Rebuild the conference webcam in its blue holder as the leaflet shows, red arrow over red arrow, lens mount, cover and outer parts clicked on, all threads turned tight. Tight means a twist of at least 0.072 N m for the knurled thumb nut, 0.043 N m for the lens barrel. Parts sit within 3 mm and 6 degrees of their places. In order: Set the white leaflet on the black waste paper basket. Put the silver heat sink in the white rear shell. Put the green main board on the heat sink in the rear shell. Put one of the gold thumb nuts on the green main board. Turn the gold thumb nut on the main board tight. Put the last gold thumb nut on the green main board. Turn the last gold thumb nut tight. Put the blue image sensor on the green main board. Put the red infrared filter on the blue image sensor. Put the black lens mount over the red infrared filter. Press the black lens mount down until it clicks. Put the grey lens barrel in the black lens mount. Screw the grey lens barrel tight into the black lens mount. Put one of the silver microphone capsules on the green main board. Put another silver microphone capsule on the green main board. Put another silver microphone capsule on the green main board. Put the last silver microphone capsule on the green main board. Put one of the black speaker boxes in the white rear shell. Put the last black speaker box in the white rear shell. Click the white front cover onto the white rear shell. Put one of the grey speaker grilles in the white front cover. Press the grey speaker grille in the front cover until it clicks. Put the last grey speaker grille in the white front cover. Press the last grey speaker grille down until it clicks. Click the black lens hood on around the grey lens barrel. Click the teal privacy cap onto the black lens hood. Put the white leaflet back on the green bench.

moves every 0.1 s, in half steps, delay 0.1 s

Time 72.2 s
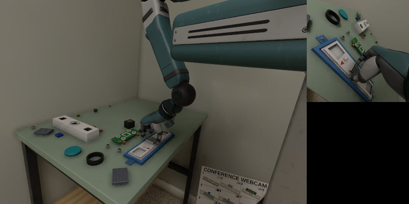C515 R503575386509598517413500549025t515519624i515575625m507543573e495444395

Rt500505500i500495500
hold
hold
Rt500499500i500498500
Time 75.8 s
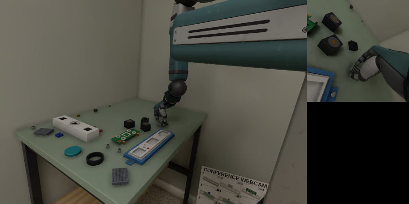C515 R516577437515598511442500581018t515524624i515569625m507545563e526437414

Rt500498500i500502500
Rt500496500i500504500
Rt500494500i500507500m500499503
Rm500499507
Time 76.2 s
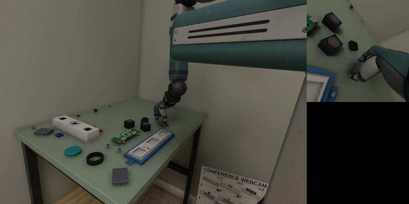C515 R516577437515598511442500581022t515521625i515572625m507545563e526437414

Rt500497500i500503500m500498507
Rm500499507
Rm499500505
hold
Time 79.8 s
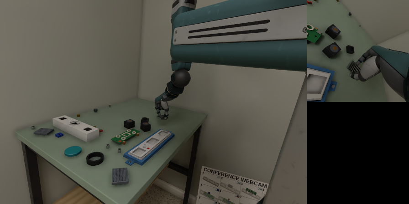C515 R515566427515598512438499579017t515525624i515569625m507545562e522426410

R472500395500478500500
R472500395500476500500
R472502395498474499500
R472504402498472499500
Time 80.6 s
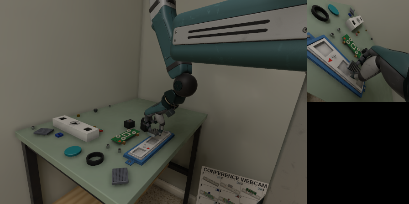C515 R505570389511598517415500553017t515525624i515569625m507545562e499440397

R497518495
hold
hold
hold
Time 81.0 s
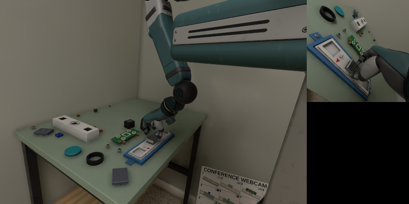C515 R505573388510598517415499552017t515525624i515569625m507545562e498442397

R500500500
hold
Rt500511497
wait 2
R500502500499498498500
R501506498499496496500
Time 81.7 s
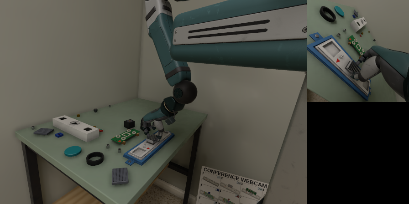C515 R505573388510598517414500552017t515525624i515569625m507545562e498442397

R501508498
R502508499
R502506501
R502506501
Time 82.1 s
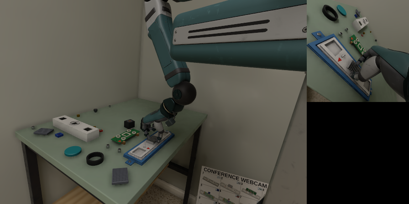C515 R505574388511598517414501550017t515525624i515569625m507545562e497443397

hold
R502506501
hold
hold
R502502501
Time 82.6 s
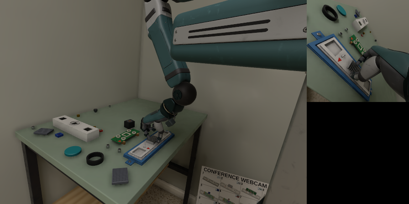C515 R505574388511598517414501550017t515524624i515568625m507545562e497444397

R501498502
hold
hold
hold
hold
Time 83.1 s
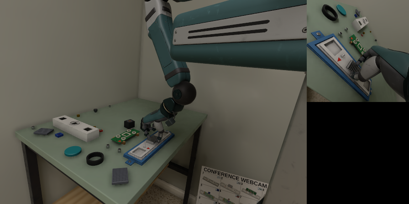C515 R505574388511598517414501551017t515525624i515568625m507545562e498443397

hold
R500498500
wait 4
R500502500
hold
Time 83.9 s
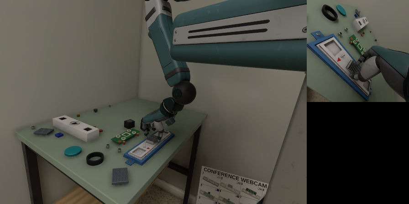C515 R505574388511598517414501551017t515525624i515568625m507545562e498443397

R500502500
hold
R500502500
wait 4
R500504500
hold
hold
hold
R500506500
hold
R500508500
hold
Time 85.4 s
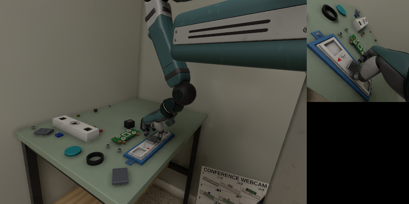C515 R505574388511598517414501551017t515524624i515568625m507545562e497443397

hold
hold
hold
R500506500
R500504500498502499500
R500502500
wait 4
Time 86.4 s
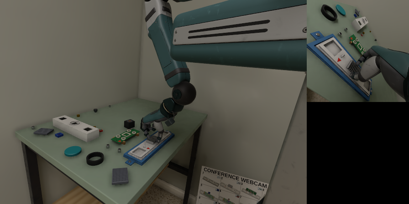C515 R505574388511598517414501551017t515524624i515568625m507545562e497443397

R501502498
hold
hold
R500504500
hold
R500506500
hold
R500508500
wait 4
R500506500
R500504500
R500502500
hold
hold
R501500498
hold
R502502501
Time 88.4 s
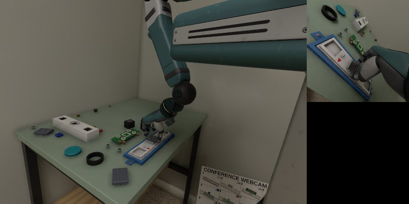C515 R505574388511598516414501551017t515524624i515568625m507545562e497443397

R502502501
hold
hold
R500504500
hold
hold
R500506500
R500508500
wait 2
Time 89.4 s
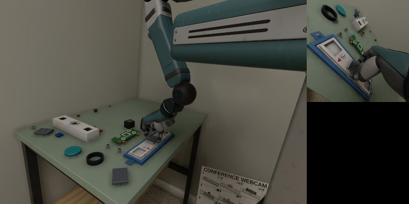C515 R505575388510598517414500551017t515524624i515568625m507545562e497444397

hold
R502504501497502497500
R502500501495502497500
R501498502493502494500
R501498502493500494500
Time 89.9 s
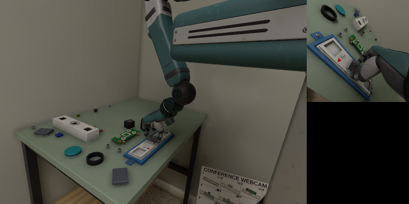C515 R505574388512598515415502552017t515524624i515568625m507545562e498442397

hold
R500502500
hold
R500504500
hold
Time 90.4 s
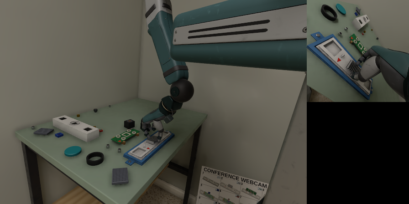C515 R505574388514598512415506552017t515524624i515568625m507545562e498440397

hold
hold
R501504498
R499504498498500499500
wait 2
R499504502
hold
Rt502512498i502491499
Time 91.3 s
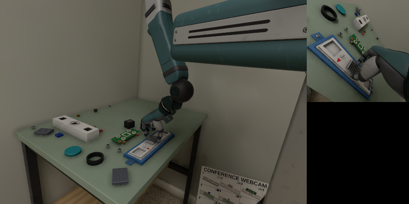C515 R505574388514598512415506552017t515524624i515568625m507545562e498440397

R499504502
hold
R499506502500500500500
R499508502502500501500
R500508500503500503500
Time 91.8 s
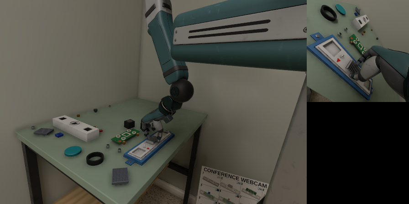C515 R505574388513598512415505552018t515523625i515567625m507545562e498440397

R500510500
R502510501502500501500
R502510499502500501500
hold
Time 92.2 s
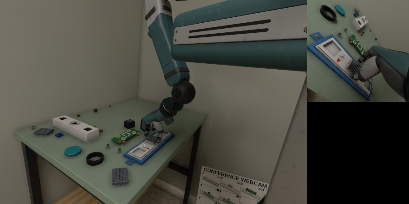C515 R505574388511598515415501552018t515523625i515567625m507545562e497443397

hold
R500506500
R500502500
R502500501
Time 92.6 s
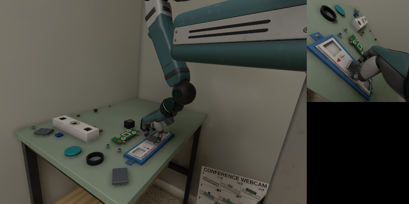C515 R505574388511598515415501552018t515523625i515567625m507545562e497443397

R500498500
R498498501500498500500
R498500501
R498500499502498501500
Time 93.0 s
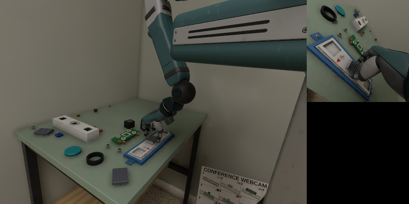C515 R504574388511598515415502552017t516524625i516568626m507545562e497442397

R500500500
hold
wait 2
R502500501
R502500499
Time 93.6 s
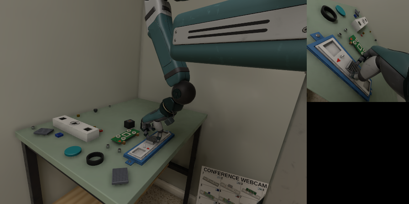C515 R504574388511598516414501551017t516524625i516568626m507545562e497442397

R502500499
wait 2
R500502500
R500504500
R500504500
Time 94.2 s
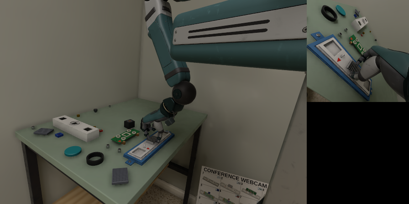C515 R505574388511598516414501551017t516524625i515568626m507545562e497443397

hold
R499506502
hold
R502506501
hold
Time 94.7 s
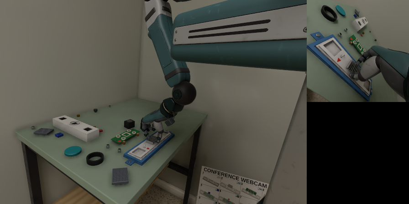C515 R505574388510598516414501551017t516524625i515568625m507545562e497443397

R502506501499500498500
hold
hold
R500502500
R500500500
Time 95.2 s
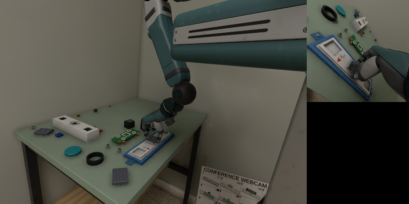C515 R505574388511598516414501551017t516524625i515568625m507545562e497443397

hold
R502500501
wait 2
R500502500
R500504500
R500506500
hold
